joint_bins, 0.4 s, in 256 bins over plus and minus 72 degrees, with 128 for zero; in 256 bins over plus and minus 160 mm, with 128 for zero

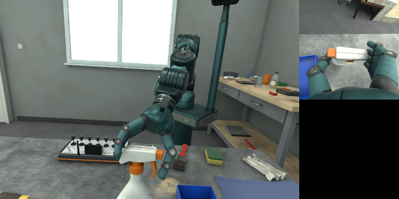R joints -31 55 59 11 18 71, 834 421 232, 71 22 -67, 54 -78 31, 92, tips 0 -57 144, 35 53 147, 12 53 147, -12 53 146, -35 53 146. Camera 1079 674 477, -70 -67 -26, -70 71 6

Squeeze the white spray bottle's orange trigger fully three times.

128 128 128 128 128 128 173 128 131 128 128 126 128 128 126 128 128 125 128 128 126 128
